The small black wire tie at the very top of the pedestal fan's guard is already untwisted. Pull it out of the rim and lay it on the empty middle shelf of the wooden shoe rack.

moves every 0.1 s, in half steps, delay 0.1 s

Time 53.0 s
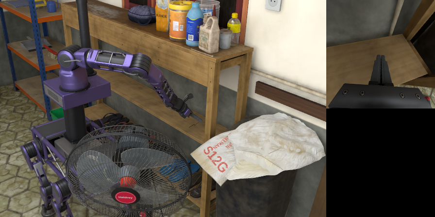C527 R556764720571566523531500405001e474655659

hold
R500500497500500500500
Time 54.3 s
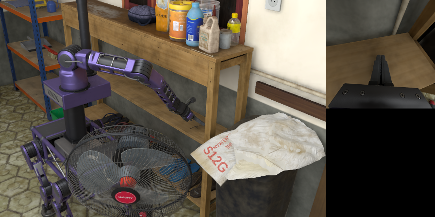C527 R560771723571566524532500405001e475664663

hold
R500502500
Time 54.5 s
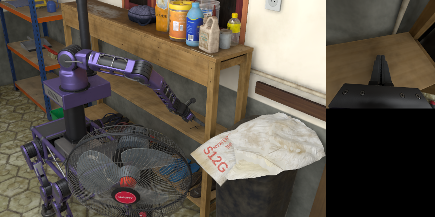C527 R560772723571566524532500405001e475665663

hold
R500502500500500500523
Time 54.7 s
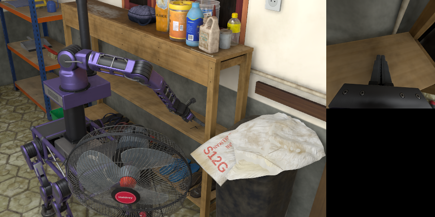C527 R560772723571566524532500405001e475665663

hold
hold
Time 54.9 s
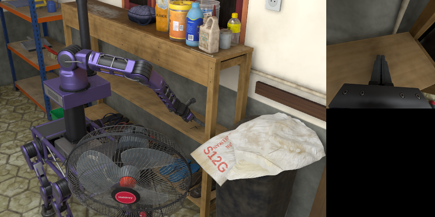C527 R560772723571566524532500405005e475665664

R500498500
R500496500500500500540
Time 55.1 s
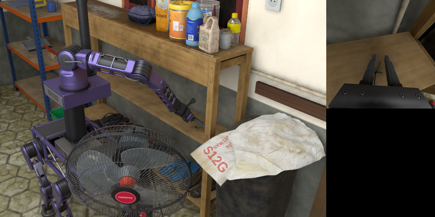C527 R560772723571566524532500405024e475665663

R499490499500500500540
R491482497500500500540
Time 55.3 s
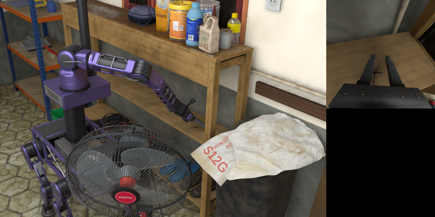C527 R560772723571566524532500405038e475665663

R479466493500500500528
R465454487
